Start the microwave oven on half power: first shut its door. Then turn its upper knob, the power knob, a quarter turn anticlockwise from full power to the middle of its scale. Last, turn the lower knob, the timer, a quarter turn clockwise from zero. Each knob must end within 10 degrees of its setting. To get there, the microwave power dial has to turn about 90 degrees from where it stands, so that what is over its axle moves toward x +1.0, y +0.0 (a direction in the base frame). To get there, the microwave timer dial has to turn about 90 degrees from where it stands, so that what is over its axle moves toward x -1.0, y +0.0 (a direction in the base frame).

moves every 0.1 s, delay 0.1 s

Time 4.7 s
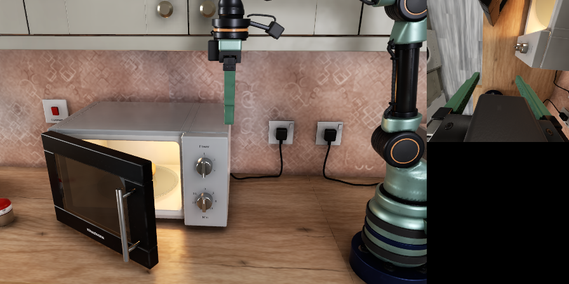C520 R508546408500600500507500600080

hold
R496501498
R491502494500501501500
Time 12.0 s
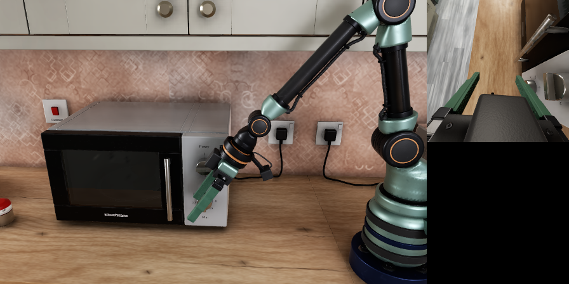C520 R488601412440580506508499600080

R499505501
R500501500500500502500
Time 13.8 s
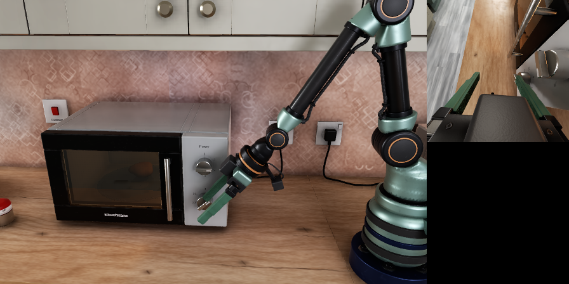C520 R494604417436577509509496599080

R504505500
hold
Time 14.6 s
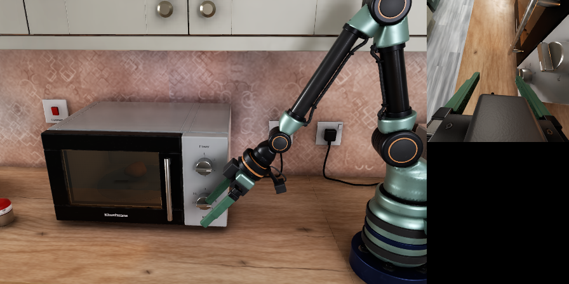C520 R495606417437577509510496599079

hold
R500501500
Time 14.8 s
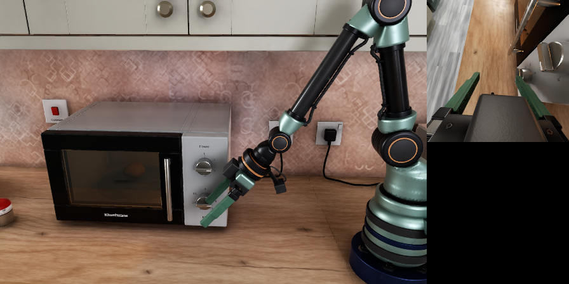C520 R495606417437577509510496599079

R501502500
R500501497
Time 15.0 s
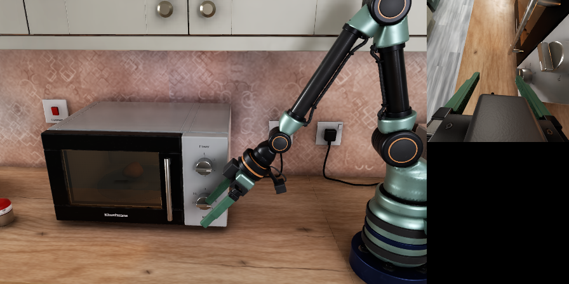C520 R495606417437577509510496599080

R500499493500498500500
R499497485500496500500
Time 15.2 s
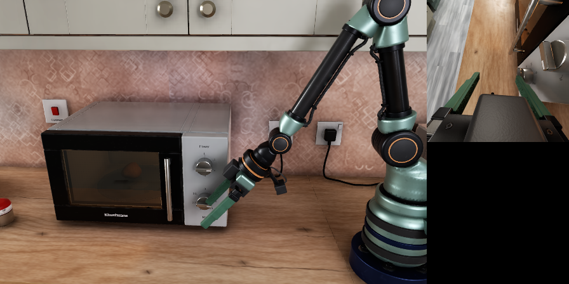C520 R495606416437577508509496600080

R498496478500494499500
R496492475500493498500
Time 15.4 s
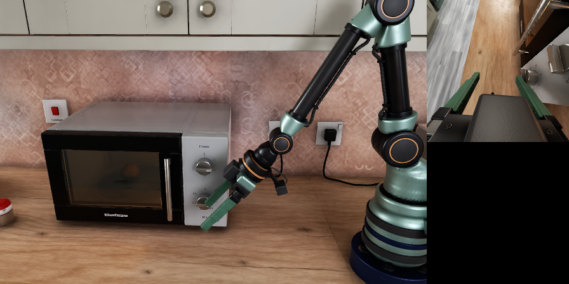C520 R494605411437577506504496600080

R494487472500492496500
R493482471499492493500
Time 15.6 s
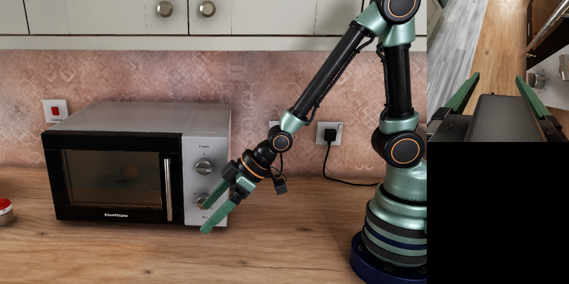C520 R493602405439579502498496600080

R493479471499493492500
R494480475500494493500
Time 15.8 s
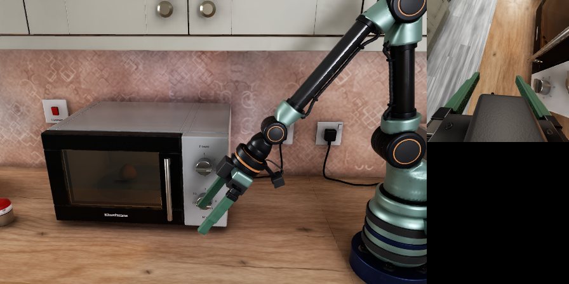C520 R492598399444583499493497600080

R495483479500495494500
R497488484500496495500
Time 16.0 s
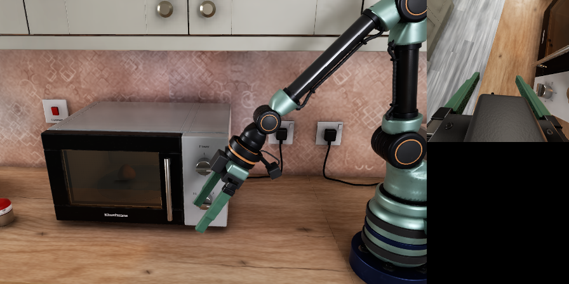C520 R491594395448585497489497599080

R498493489
R499497495500499499500
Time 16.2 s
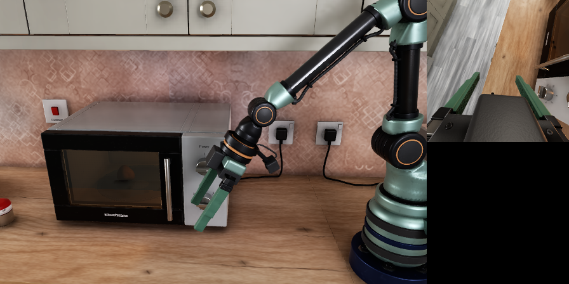C520 R490592393450587496487497599080

hold
hold
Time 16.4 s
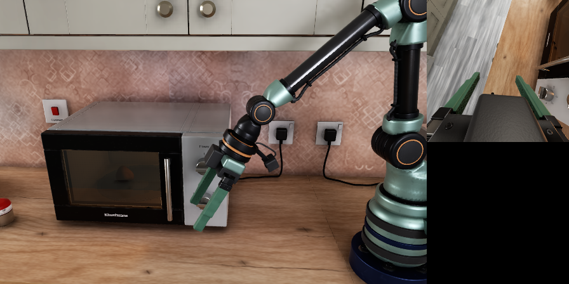C520 R490592392451587496486497599080

hold
hold
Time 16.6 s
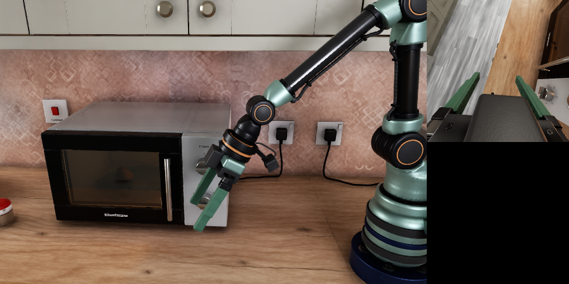C520 R490592392451587496486497599080

hold
hold
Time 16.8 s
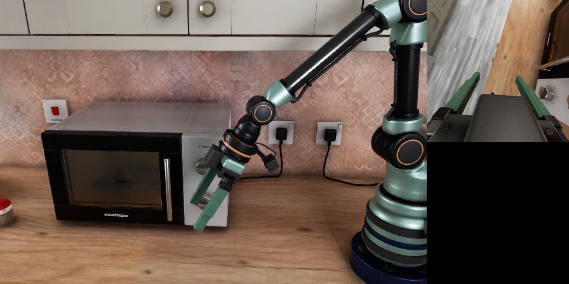C520 R490592392451587496486497599080

hold
hold
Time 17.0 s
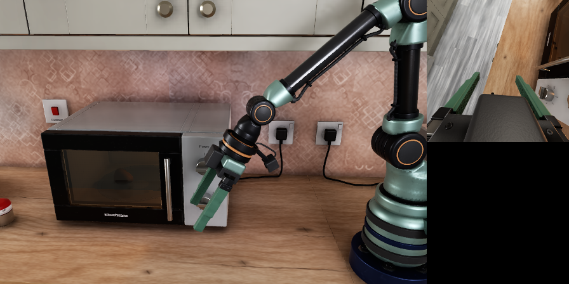C520 R490592392451587496486497599080

hold
hold
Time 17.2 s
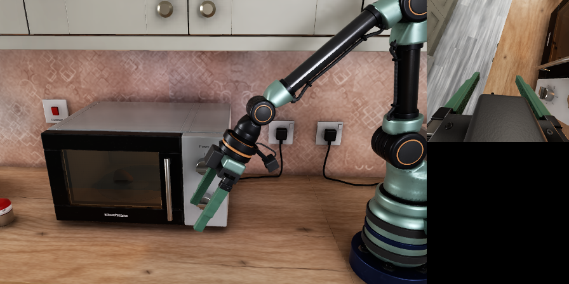C520 R490592392451587496486497599080

hold
hold
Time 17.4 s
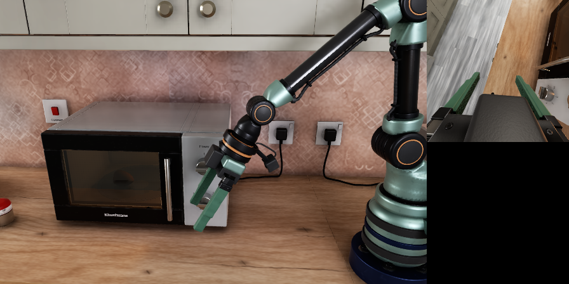C520 R490592392451587496486497599080

hold
hold
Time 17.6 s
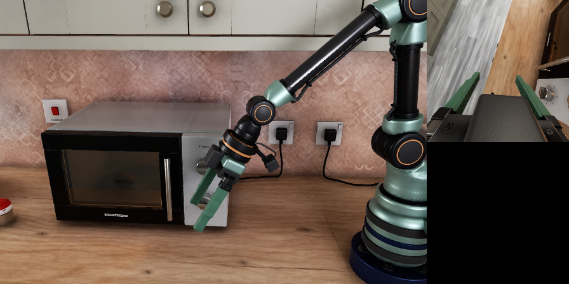C520 R490592392451587496486497599080

hold
hold
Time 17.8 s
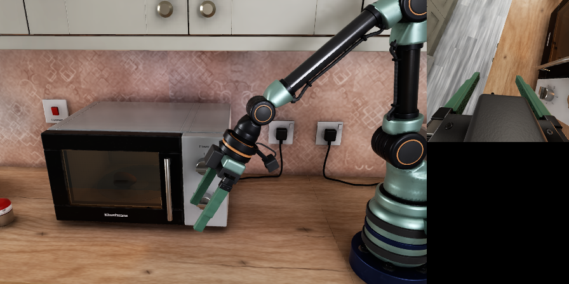C520 R490592392451587496486497599080

hold
hold
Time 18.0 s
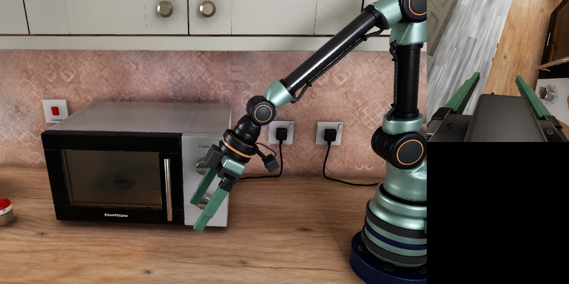C520 R490592392451587496486497599080

hold
hold
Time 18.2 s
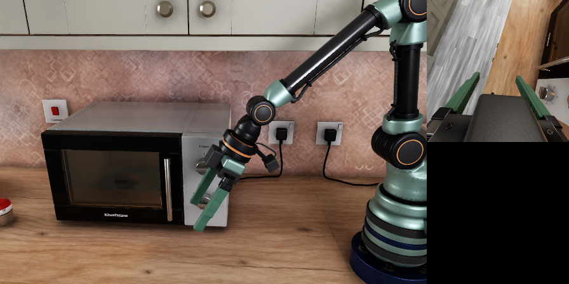C520 R490592392451587496486497599080

hold
hold
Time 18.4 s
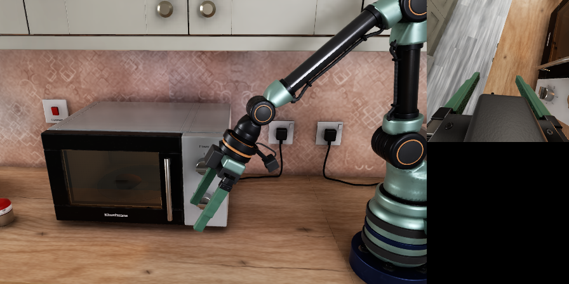C520 R490592392451587496486497599080

done
